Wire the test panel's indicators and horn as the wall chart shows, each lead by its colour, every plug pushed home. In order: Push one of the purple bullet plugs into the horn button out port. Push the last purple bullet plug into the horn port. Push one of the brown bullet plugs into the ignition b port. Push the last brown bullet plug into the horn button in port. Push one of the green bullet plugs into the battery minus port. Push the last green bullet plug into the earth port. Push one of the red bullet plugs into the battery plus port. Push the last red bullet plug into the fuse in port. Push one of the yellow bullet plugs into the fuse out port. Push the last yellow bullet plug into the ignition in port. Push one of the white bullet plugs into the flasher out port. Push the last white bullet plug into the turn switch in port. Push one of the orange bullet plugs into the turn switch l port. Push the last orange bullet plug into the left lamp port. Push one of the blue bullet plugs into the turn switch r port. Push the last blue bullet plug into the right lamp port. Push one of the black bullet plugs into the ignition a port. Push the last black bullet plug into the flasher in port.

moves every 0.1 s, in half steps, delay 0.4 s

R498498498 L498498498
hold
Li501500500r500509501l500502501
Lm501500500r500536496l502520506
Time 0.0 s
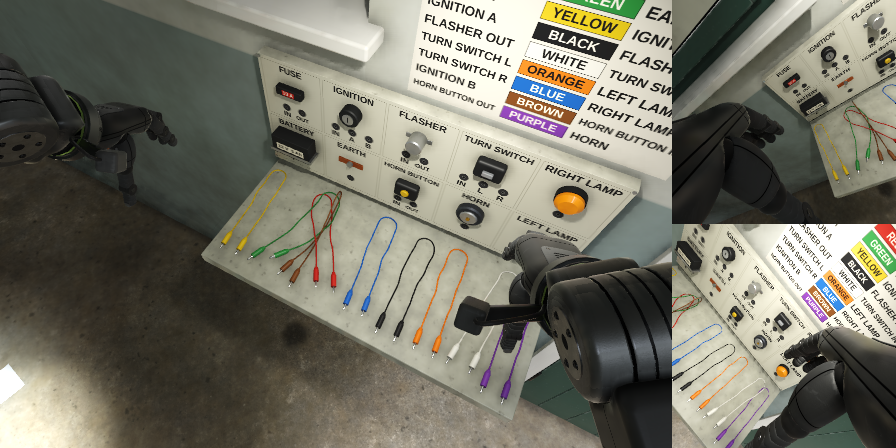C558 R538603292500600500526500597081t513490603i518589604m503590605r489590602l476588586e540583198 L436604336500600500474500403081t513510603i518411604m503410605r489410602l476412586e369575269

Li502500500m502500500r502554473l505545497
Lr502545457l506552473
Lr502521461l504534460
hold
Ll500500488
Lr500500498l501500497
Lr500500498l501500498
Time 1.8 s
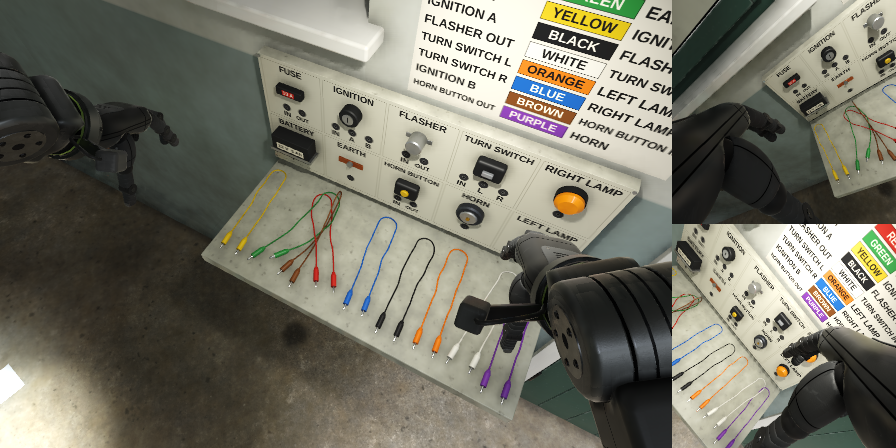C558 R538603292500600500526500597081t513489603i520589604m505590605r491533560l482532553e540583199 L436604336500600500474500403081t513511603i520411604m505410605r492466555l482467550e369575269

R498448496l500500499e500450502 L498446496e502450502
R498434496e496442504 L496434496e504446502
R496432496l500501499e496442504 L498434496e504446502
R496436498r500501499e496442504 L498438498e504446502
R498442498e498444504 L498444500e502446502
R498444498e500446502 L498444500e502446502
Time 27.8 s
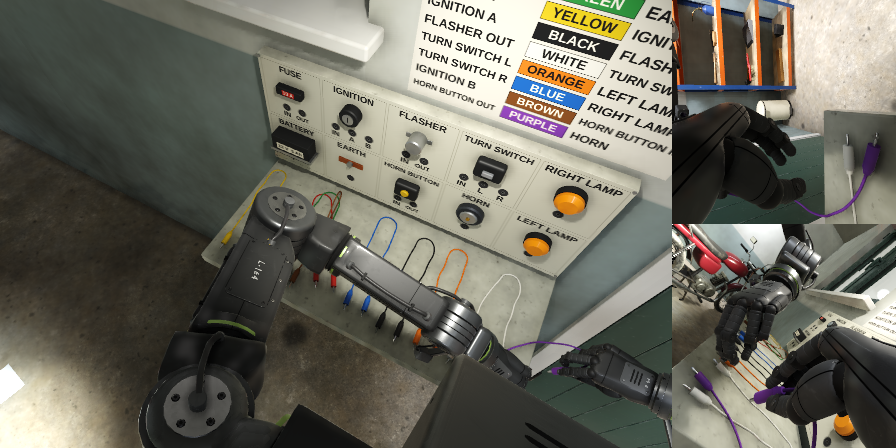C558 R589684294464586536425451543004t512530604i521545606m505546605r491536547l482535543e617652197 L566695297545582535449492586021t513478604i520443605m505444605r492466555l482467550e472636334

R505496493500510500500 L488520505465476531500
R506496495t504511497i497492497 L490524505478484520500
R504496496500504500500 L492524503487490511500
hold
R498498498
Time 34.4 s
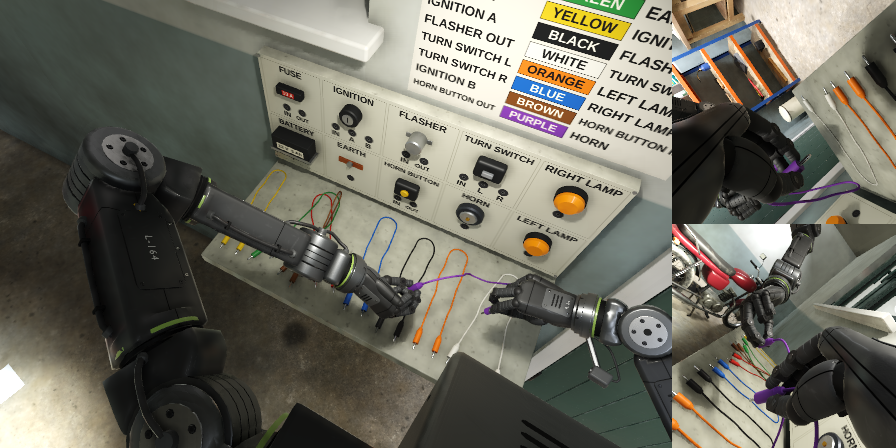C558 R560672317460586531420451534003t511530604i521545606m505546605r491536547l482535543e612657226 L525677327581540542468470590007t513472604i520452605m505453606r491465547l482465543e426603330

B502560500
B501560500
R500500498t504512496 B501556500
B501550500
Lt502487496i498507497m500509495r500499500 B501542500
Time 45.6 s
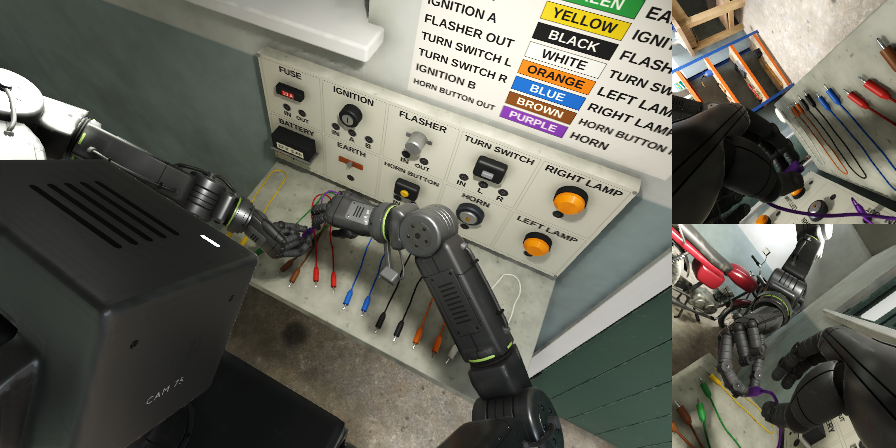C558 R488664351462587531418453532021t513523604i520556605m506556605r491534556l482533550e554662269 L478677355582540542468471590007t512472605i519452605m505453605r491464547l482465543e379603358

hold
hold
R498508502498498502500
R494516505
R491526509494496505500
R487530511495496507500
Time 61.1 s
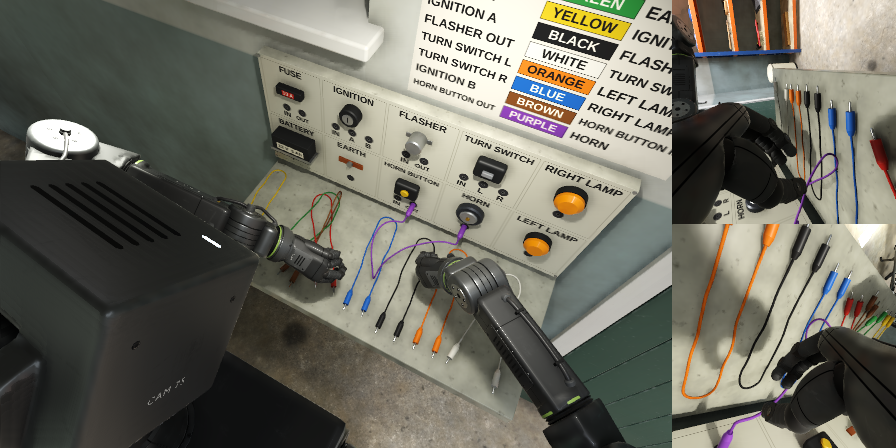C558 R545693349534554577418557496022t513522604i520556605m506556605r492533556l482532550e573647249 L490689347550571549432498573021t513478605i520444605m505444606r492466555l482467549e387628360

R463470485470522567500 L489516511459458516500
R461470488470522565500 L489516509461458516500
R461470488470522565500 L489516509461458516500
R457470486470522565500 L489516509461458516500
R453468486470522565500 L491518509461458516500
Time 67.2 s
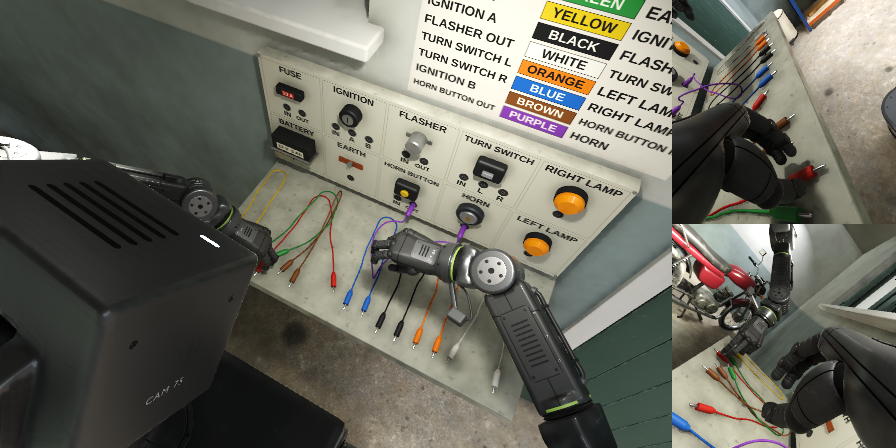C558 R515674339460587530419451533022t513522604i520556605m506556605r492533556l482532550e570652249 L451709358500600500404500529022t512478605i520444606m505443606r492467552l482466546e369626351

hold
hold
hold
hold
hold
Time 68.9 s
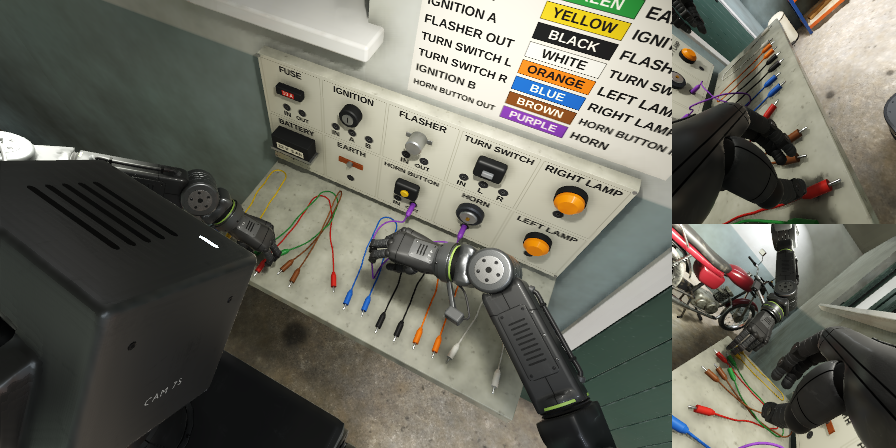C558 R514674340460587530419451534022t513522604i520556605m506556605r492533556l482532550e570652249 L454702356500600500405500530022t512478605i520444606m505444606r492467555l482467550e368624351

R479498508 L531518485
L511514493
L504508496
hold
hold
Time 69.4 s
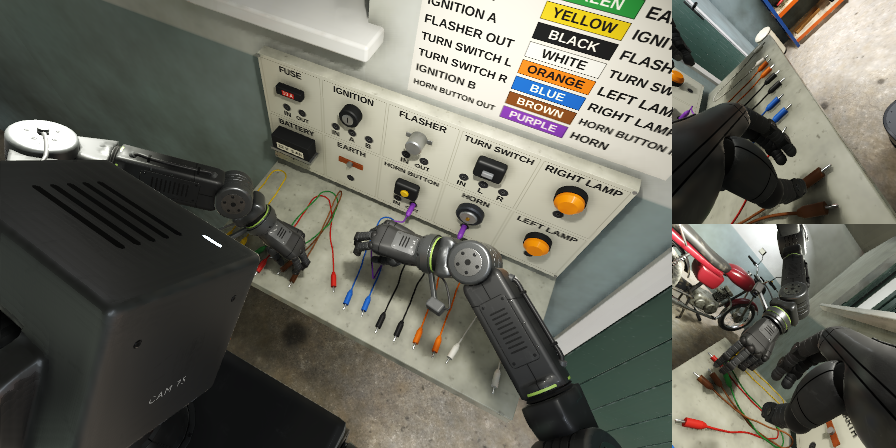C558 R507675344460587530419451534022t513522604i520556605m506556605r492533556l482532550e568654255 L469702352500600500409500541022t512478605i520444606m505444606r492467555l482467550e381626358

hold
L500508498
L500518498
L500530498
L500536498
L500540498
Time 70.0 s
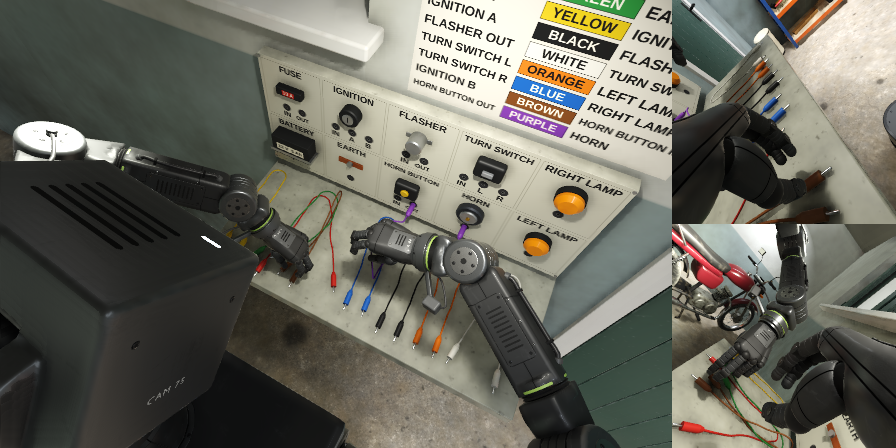C558 R506674344460587530419451534022t513522604i520556605m506556605r492533556l482532550e567654255 L470703351500600500409500541022t512478605i520444606m505444606r492467555l482467550e383628359

L500540498
L500532498
L498522498t500496500i500504500m500504500
L498514498t500494500i500506500m500506500
L498508498t500494500m500506500
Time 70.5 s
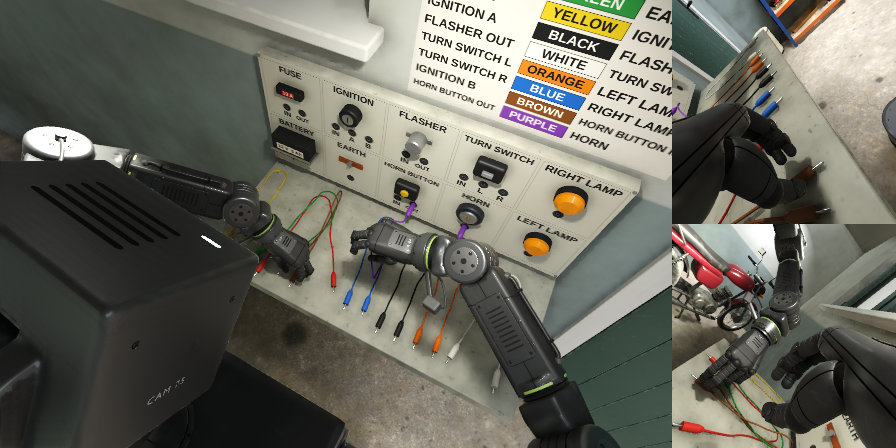C558 R506674344460587530419451534022t513522604i520556605m506556605r492533556l482532550e567654255 L470709351500600500409500541022t512478605i520444606m505444606r492467555l482467550e385631359

L500504498t500494500i500506500m500506500
Lt500493500i500506500m500506500
Lt500492499i500506499m500506499
Lt500495499i500504500m500502499
Lt501490497i500503499m500503498
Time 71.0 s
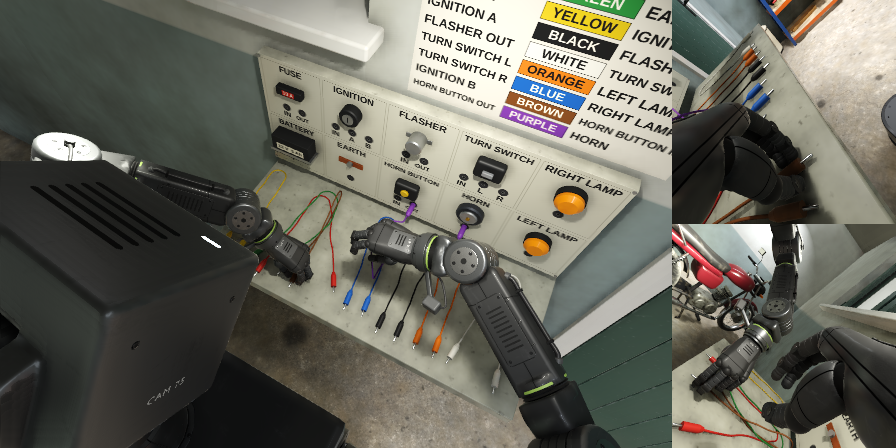C558 R506674344460587530419451533022t513522604i520556605m506556605r492533556l482532550e567654255 L470714351500600500409500541015t512475605i520448606m505448606r492467555l482467550e386633358

Lt501485495i499505498m499505497r500500498l500500498
L500496498t501482494i498506497m499506497l501500498
R498498498 L500486496r500500497e500486504
R496498498 L502466496502502498500t501483494i498507497m500507497l501500498e494476505
R490496497 L502448496506506495500i499508497r500500498e488472503
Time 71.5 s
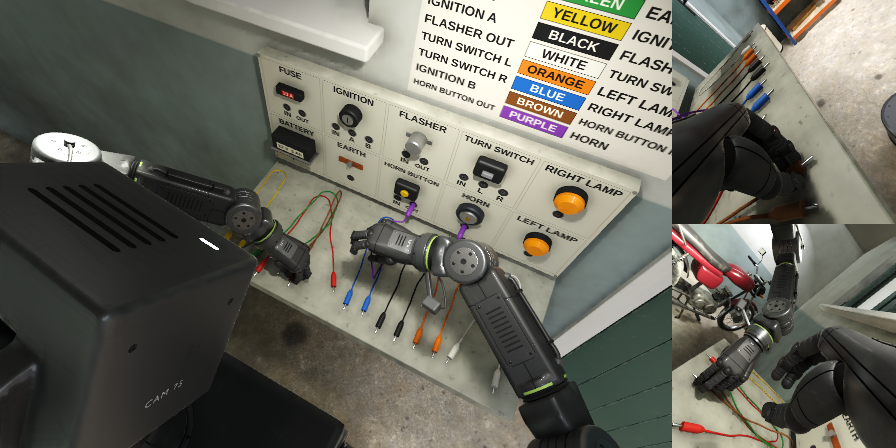C558 R506674344460587530419451533022t513522604i520556605m506556605r492533556l482532550e567654256 L470714352500600500409500541009t513474606i520453606m506453606r492467555l482467550e386633359

R480496498e501496508 L502444496519518486500r500500498l500500498
R472494499 L502448496532528477500
R468496501 L501458494543536470500t502484495m499508496r500500498l500500498
R468496503 L503466494547540468500
R468498503 L503472494547542468500
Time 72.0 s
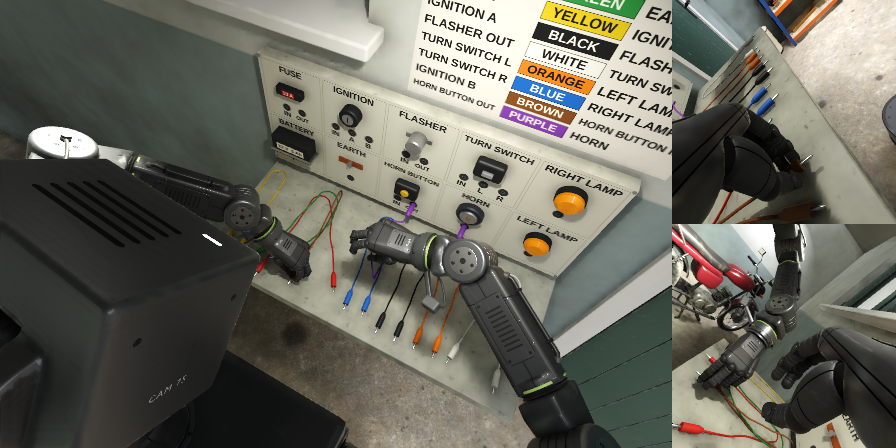C558 R506674344460587530419451534022t513522604i520556605m506556605r492533556l482532550e567654256 L470711351500600501409500542007t512472605i519453606m506453606r492467552l483467547e385630359

R466500505 L503474494547542468500r499499498l500499499
R468502507 L504476496547542468500
R469502509 L506478495547542468500
R469504509 L506480497549542467500
R469504509 L508482497549542467500r500499499l500499499
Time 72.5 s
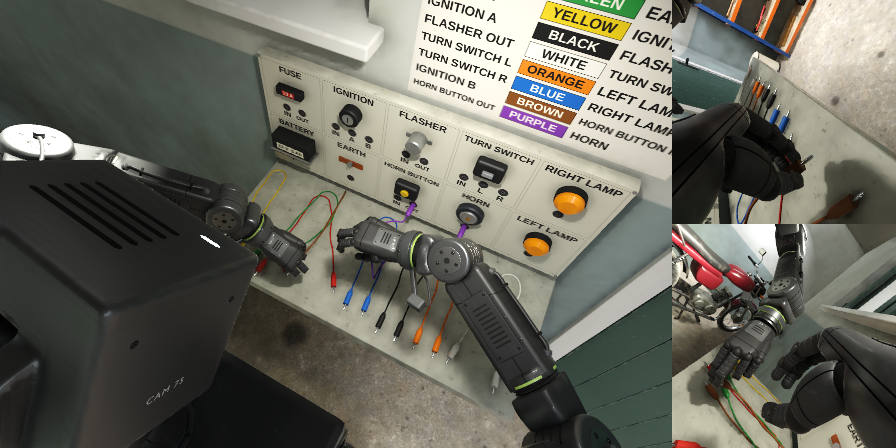C558 R499674345460587530419451534022t513522604i520556605m506556605r492533556l482532550e566654258 L472701352523594526423501564007t512472605i520453606m506453606r492467549l482467545e378627357

R471504509 L508482497547542468500
R471506511 L510482499547540468500
R473506511 L512482501545538470500
R477506510 L514482503542534474500
R482504506 L516482501532526479500
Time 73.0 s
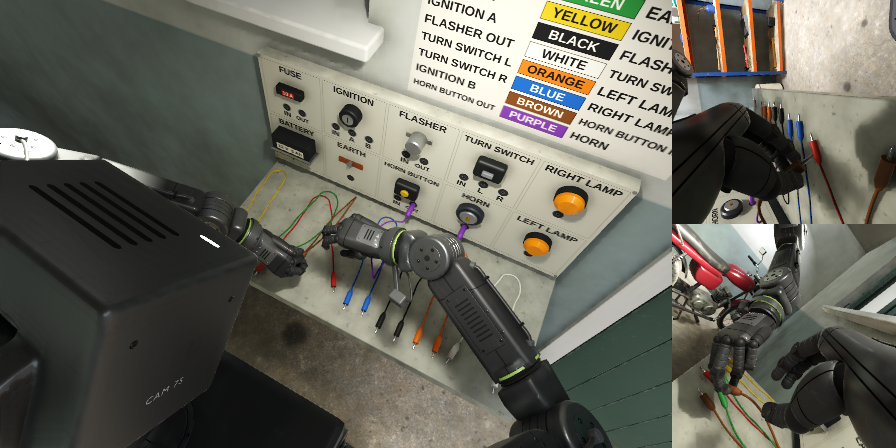C558 R493675347460587530419451534022t513522604i520556605m506556605r492533556l482532550e564655263 L474696352554572544445491583007t512472605i520453606m506453606r491466548l482466544e373626354

R488502503 L518482500521518486500
L514486499511510491500
R498500500
hold
hold
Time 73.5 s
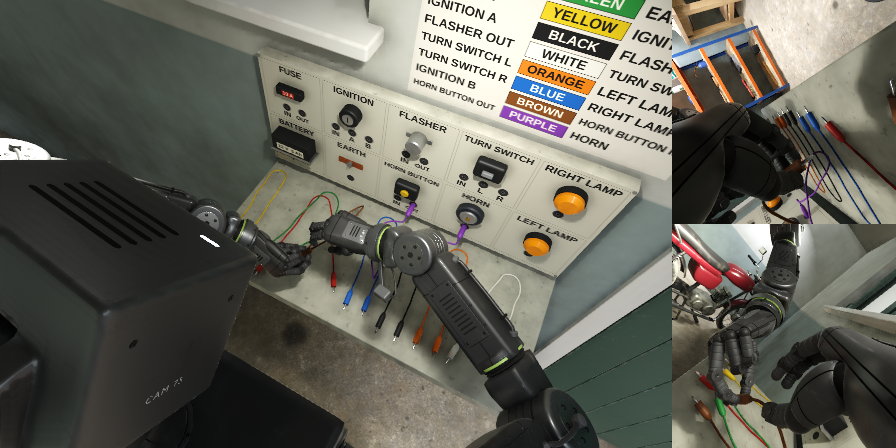C558 R488676349460587530419451533022t513522604i520556605m506556605r492533556l482532550e561657266 L477692352577547544464475590007t512472605i520453606m506453606r492465547l482465543e370629351

hold
hold
hold
R502498496
hold
hold
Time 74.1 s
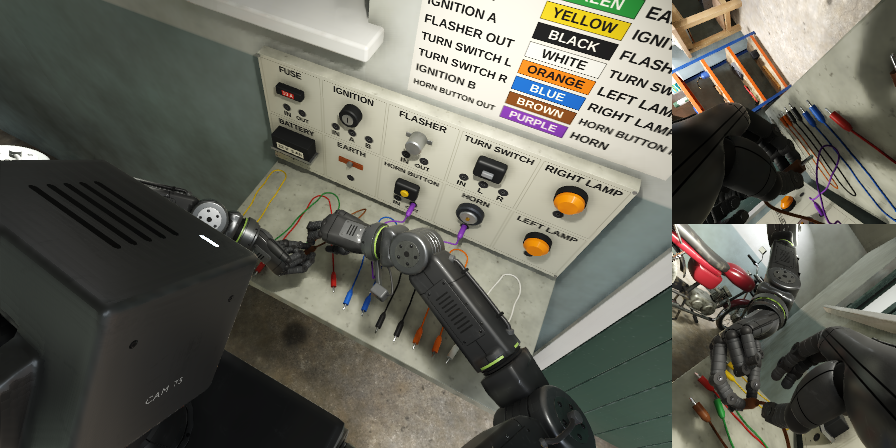C558 R486676350460587530419451533022t513522604i520556605m506556605r492533556l482532550e560657267 L479689353582539542468471590007t512472605i520453606m506453606r492465547l482465543e370631350

hold
R496508498500500502500
R492516501
R486528505500500504500
R485534507503500506500
R483536510
R483534510
R485528507
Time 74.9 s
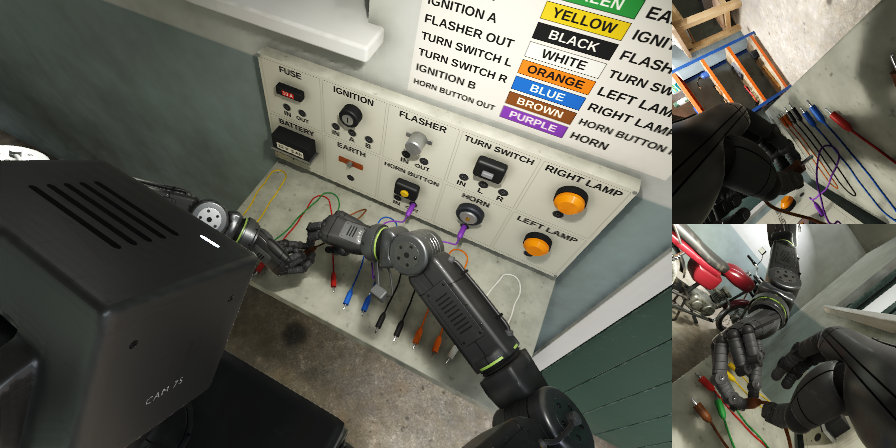C558 R486677350460586530420451534022t513522604i520556605m506556605r492533556l482532550e560658267 L479689353582539542468471590007t512472605i520453606m506453606r492465547l482465543e370631350

R488520505t500502500i500498500m500498500
R494512503t500505500i500496500m500495500 Lt503484495r500499500
Ri500496500
Rt500504500i500495500m500495500
R500500498t500504500i500495500m500495500
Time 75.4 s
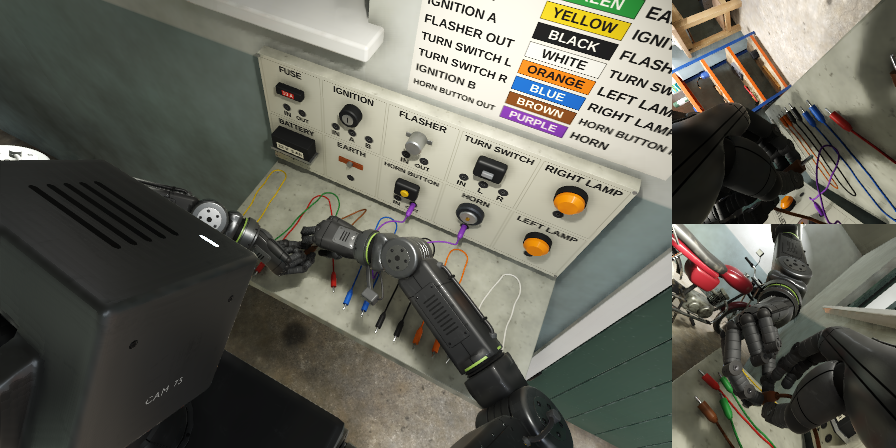C558 R483684352457585531421448533022t513522604i520556605m506556605r492533556l482532550e555662268 L479689353582539542468471590007t512472605i520453606m506453606r492465547l482465543e370631350

Rt500505500i500495500m500495500
Rt500505500i500495500m500495500
Rt500506500i500495500m499500500
Rt500507500i500494500 L502498498
Rt500509499i500500499m500501499
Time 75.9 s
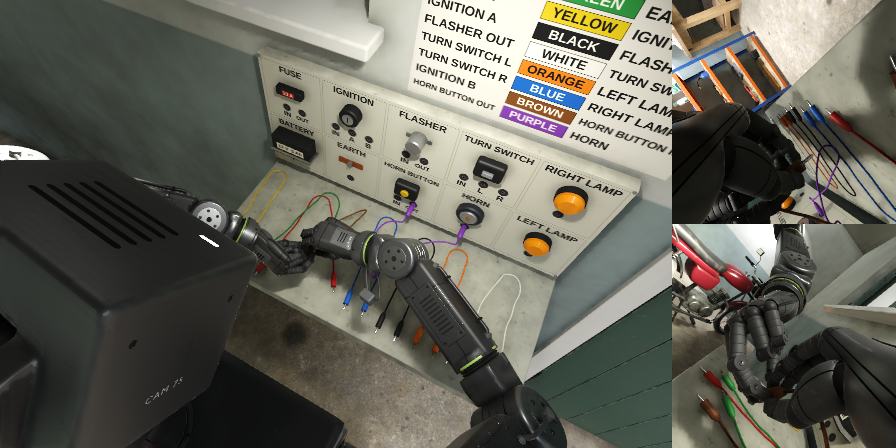C558 R482686353458585531421448533011t513526605i520550605m506550605r492533556l482532550e554663268 L479690353582539542468471590007t513472605i520453606m506453605r492464547l482465543e370631350

Rt501507498i499497499m500497499
Rt502512496i498494498m500493498r500501499l501500499
Rt502516494i498491497m500491497r500500497l501500498
Rt502518494i498490497m500491497 Li498508497m499506498
Rl501500498 Lt501486496i498507498m499505498
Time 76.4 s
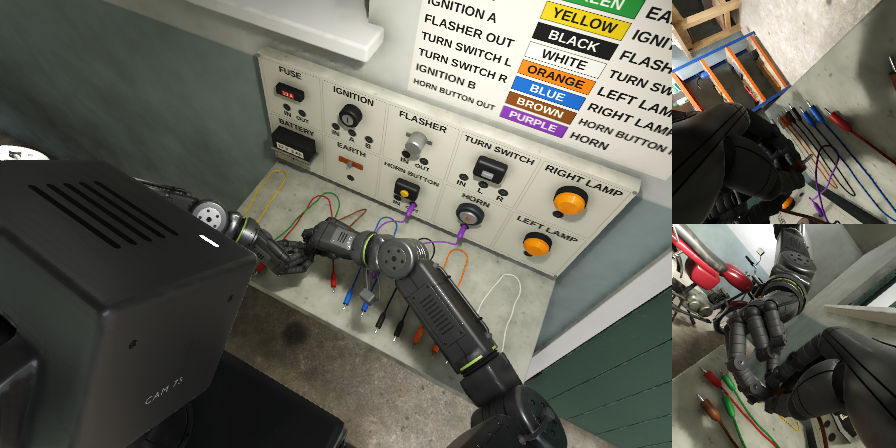C558 R482686353458585531421448533006t511529606i521545606m505549606r492533556l482532550e554663268 L479690353582539542468471590007t513472605i520453606m506453605r492464547l482465543e370631350

Ri497492497r500500498l501500498 Lt500495499i499503499m500502499
Rm499491496r500500498 Lt500501500i501500500m500500499
Lt500501500i500499500m500499500
Rt503517494r500500498l500500498 Lt500501500i500498500m500498500
Lt500502500i500497500m500497500
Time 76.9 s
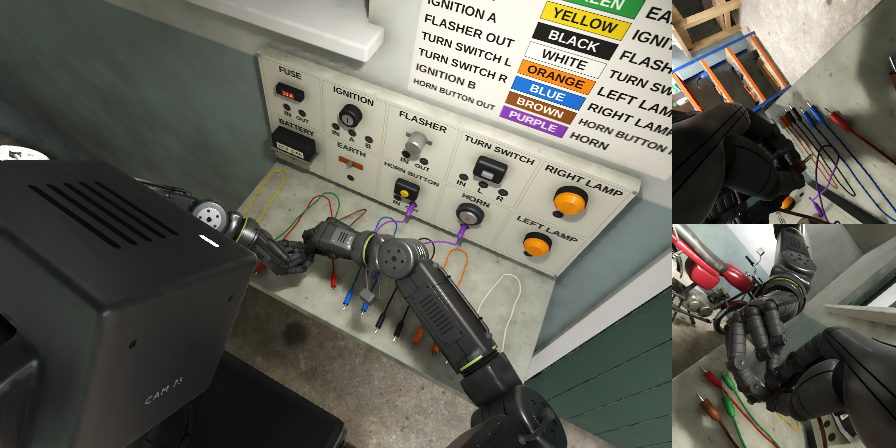C558 R482686353458585531421448533003t511530605i521543606m506548606r492533553l483532548e554663268 L479690353582539542468471590007t513472605i520453606m506453605r492464547l482465543e370631350

Rt503515495m499492496r500500498l500500498 Lt500504499i500495499m500494499r500500501l500500501
Rt503513496i498494498m499493497r500500498l500501499 Lt500505499i500493500m500491500
Rl500501499 Lt499503499m499494500r500502505l500502504
Rr499501499 Lt499501500r500501503l500501503
Rr499501499l500501499 Lt499499500i500499500l501502503
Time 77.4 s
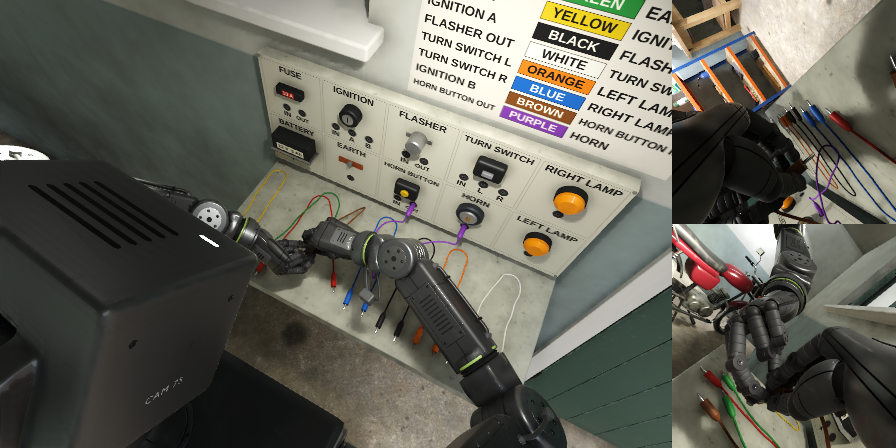C558 R482686353458585531421448533003t510531605i520543606m506548606r492533551l483533545e554663268 L479689353582539542468471590012t513475606i520450606m506451605r492464547l482465543e370631350

Lr500500502l501501502
Ll501501502
L493496495
Rr500501499l500501499 L487492489r500500502l500500501
L479488486l500500501
L472486484r500500502
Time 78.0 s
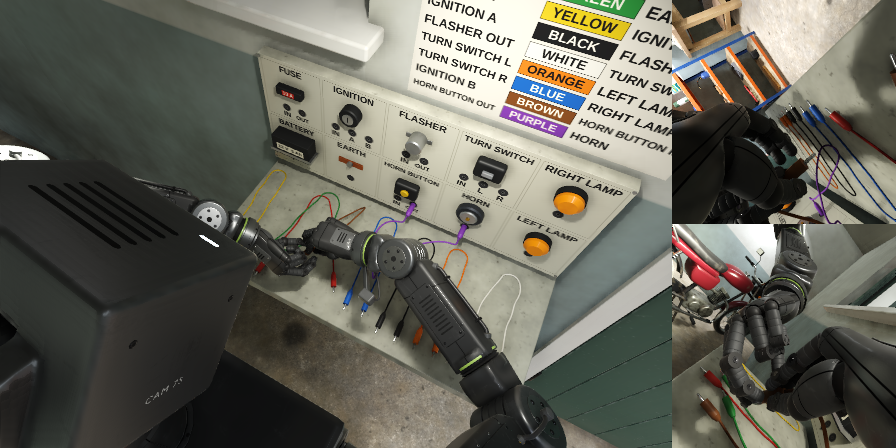C558 R482686353458585531421448533003t511531605i520543606m505548606r491534548l482534543e554663268 L479689353582539542468471590022t512478605i520444606m505443605r492466552l482468548e370631350

R505498493 L468494499497498506500
R513496491 L466506519491496513500l500499501
R525496484e519490484 L467516533480494528500
R534494479 L468520541468488543500
R542494476500500498500 L472520541461486556500
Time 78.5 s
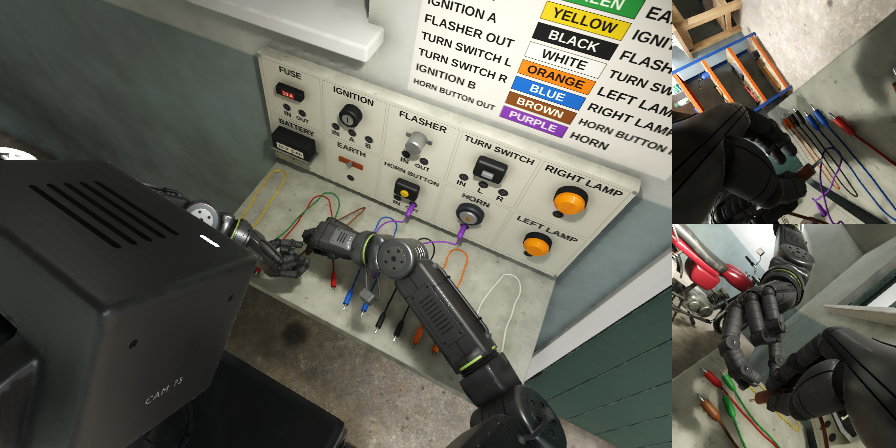C558 R482686353457585531421448533003t511531605i520543606m505548606r491535547l482535542e554663268 L475688351581540542467471590022t512478605i520444606m505443605r492466555l482468549e367630349

R544494474 L475518538457482562500e546472540
R544494472 L479516534456482564500
R544494472498500498500 L483516532456482566500
R544492474 L486518527456484564500
R544494474498500496500 L490518523456484564500
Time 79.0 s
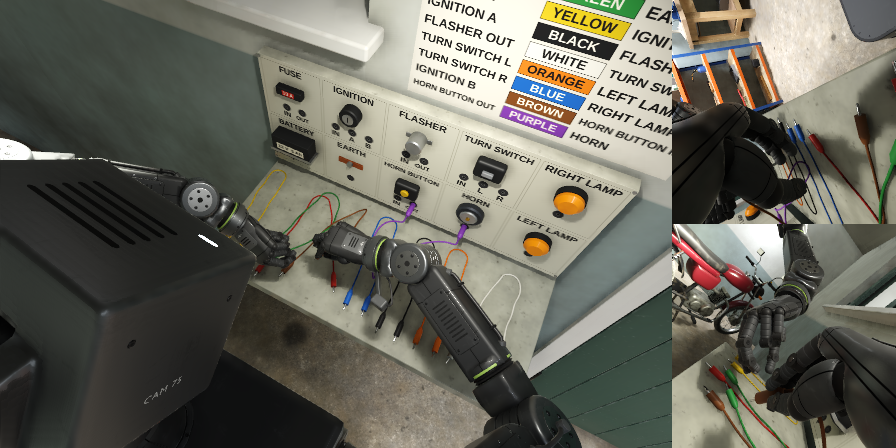C558 R488685350458585531421449533003t511531605i520543606m505548606r491535547l482535542e558661265 L467692358565566537468480593022t512478605i520444606m505443605r492466555l482467550e367626350

R540494476 L494520521459484560500
R536494477 L495520516463486554500
R528496481 L495524512474490541500
R521496486 L495528509484494526500e549510514
L496522502493496513500
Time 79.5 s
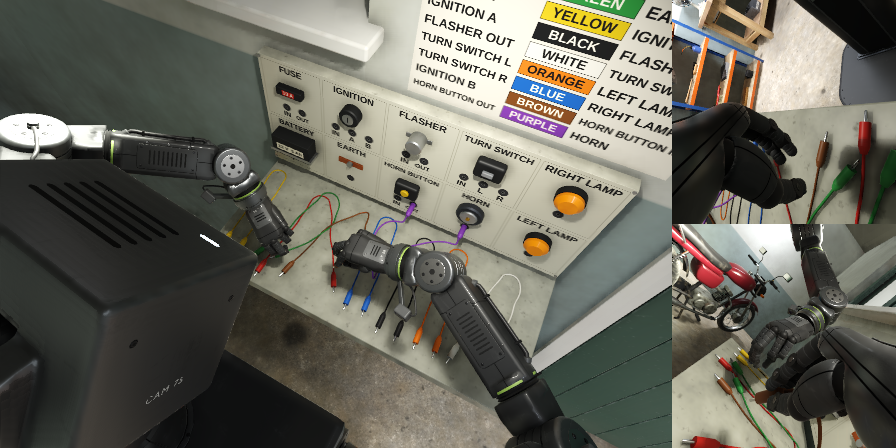C558 R497684344460586531420450534003t511531605i520543606m505548606r491535547l482535542e563659258 L463698364524596515463495593022t512478605i520444606m505443605r492466555l482467550e380623358

L498512500
hold
hold
hold
L504508500
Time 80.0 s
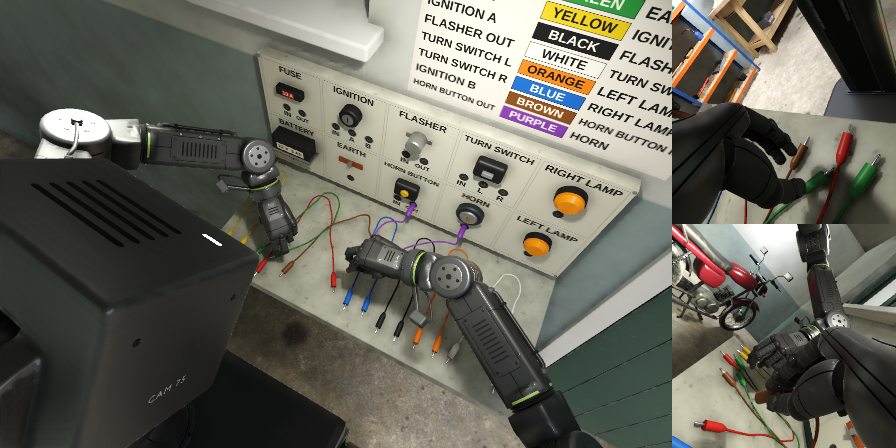C558 R502684342460586530420451534003t511531605i520543606m505548606r491535547l482535542e565657253 L461703366500600500458500591022t512478605i520444606m505443605r492466555l482467550e393625363

L506516503
L511528505
L513536507
L511540505
Rt501513496r500501500 L506540503
L502534500
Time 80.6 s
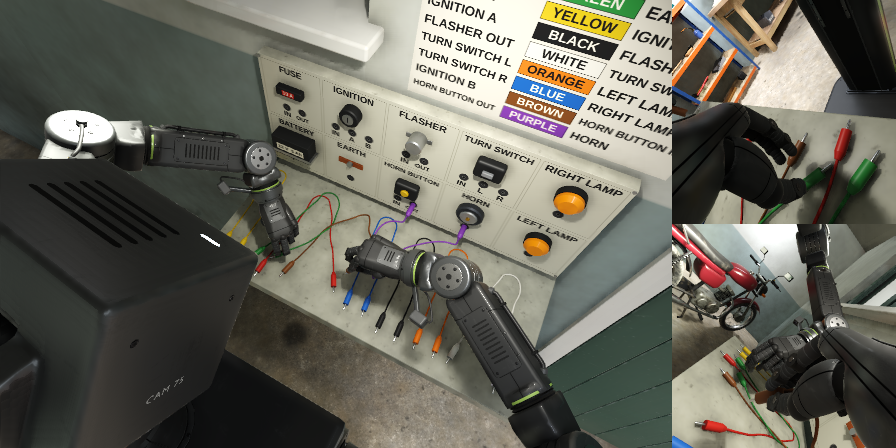C558 R502684342460587530420451534003t511531605i520543606m505548606r491535547l482535542e565657253 L462705366500600500457500591022t512478605i520444606m505443605r492466555l482467550e394626363

L502524498
L500514498
L500506498
L493504495
R500500498 L487504493
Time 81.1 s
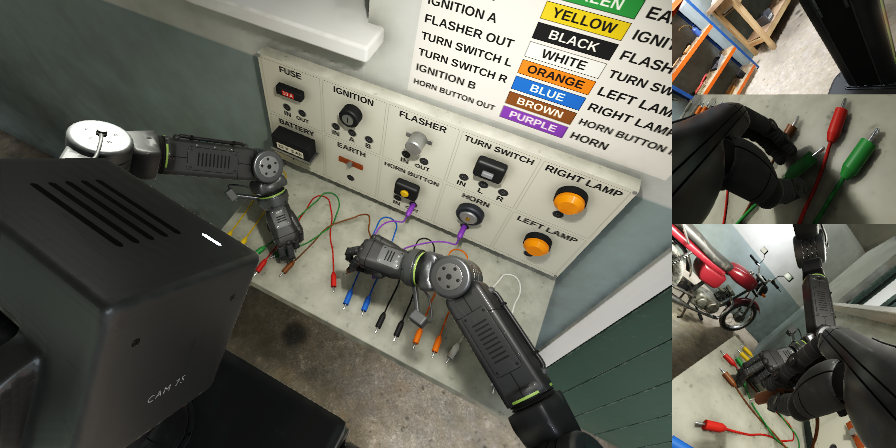C558 R502684342460587530420451534003t510530605i520543606m505548606r492536547l482535542e565657253 L463712368500600500457500591022t512478605i520444606m505443605r492466555l482467550e399631363

L483504491i499500500m500500501
L481504490t501496500i500504500m500501501
L485504491t502494500i500506500m500504500
Lm500505500
L494504497t502494500i500506500m500505500
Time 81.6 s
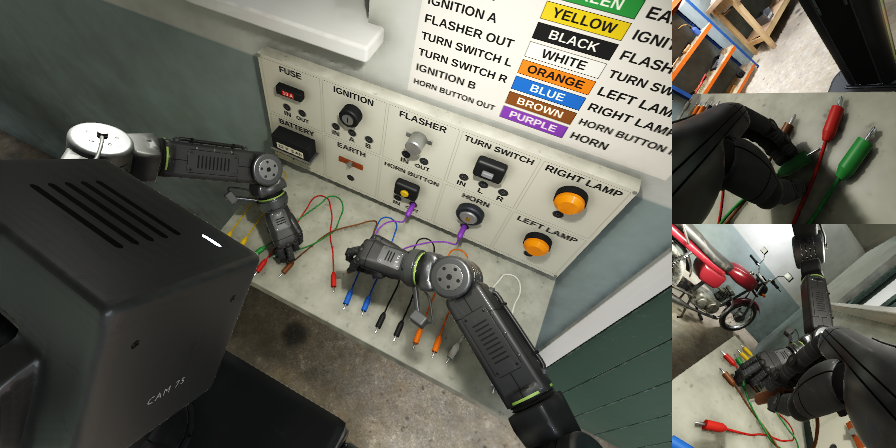C558 R502684342460586530420451534003t510530605i520543606m505548606r492536547l482535542e565657253 L463714367500600500457500590021t511478605i520444606m505444605r492466555l482467550e399632362

Lt501494500i500506500m500505500
Lt501494500i500507500m500506500
Lt501498499i500507499m500504499
Lt502493498i499504498m500502498
Rt503513496 Lt502488496i498505497m500504497r500500499l500500498
